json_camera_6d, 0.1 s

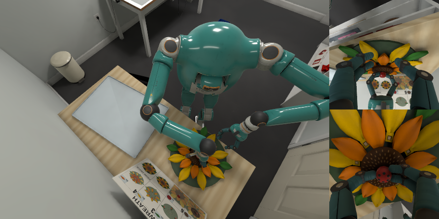R 190 259 849, 4 43 90, -28 -86 42, 25, tips 0 -24 129, 12 17 130, -12 19 130. L 330 182 851, -43 59 69, 45 80 -40, 46, tips 0 32 145, 12 -31 147, -12 -31 147. Base. Camera 1711, -5 -43 -90
{"right": {"position": [0.190, 0.259, 0.849], "rotation": [-0.958, 0.275, -0.084, -0.285, -0.861, 0.421], "gripper": 0.025, "thumb": [0.000, -0.024, 0.129], "index": [0.012, 0.017, 0.130], "middle": [-0.012, 0.019, 0.130]}, "left": {"position": [0.330, 0.182, 0.851], "rotation": [0.783, -0.139, 0.606, 0.452, 0.796, -0.402], "gripper": 0.046, "thumb": [0.000, 0.032, 0.145], "index": [0.012, -0.031, 0.147], "middle": [-0.012, -0.031, 0.147]}, "base": [0.000, 0.000, 0.000]}

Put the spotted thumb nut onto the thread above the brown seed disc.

{"right": {"position": [0.189, 0.258, 0.851], "rotation": [-0.980, -0.155, 0.122, 0.192, -0.892, 0.410], "gripper": 0.010, "thumb": [0.000, -0.020, 0.128], "index": [0.012, 0.016, 0.130], "middle": [-0.012, 0.016, 0.129]}, "left": {"position": [0.330, 0.182, 0.851], "rotation": [0.784, -0.139, 0.605, 0.452, 0.796, -0.403], "gripper": 0.047, "thumb": [0.000, 0.033, 0.146], "index": [0.012, -0.031, 0.147], "middle": [-0.012, -0.031, 0.147]}, "base": [0.000, 0.000, 0.000]}
